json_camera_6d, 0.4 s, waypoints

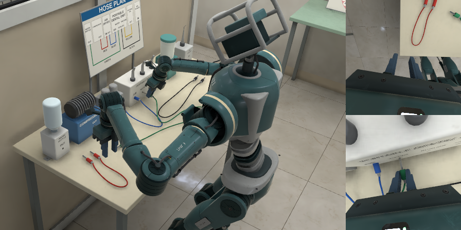R -114 -104 2095, -36 64 68, 53 -46 71, 14. L -217 123 1453, -11 79 61, 68 -38 62, 31. Base. Camera 1977, 8 -81 -57
{"right": {"position": [-0.114, -0.104, 2.095], "rotation": [-0.763, -0.622, 0.175, 0.535, -0.455, 0.712], "gripper": 0.014}, "left": {"position": [-0.217, 0.123, 1.453], "rotation": [-0.723, -0.480, 0.497, 0.682, -0.384, 0.622], "gripper": 0.031}, "base": [0.000, 0.000, 0.000]}

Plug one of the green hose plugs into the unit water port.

{"right": {"position": [-0.131, -0.111, 2.104], "rotation": [-0.762, -0.623, 0.175, 0.535, -0.455, 0.712], "gripper": 0.000}, "left": {"position": [-0.217, 0.123, 1.453], "rotation": [-0.723, -0.480, 0.497, 0.682, -0.384, 0.622], "gripper": 0.031}, "base": [0.000, 0.000, 0.000]}
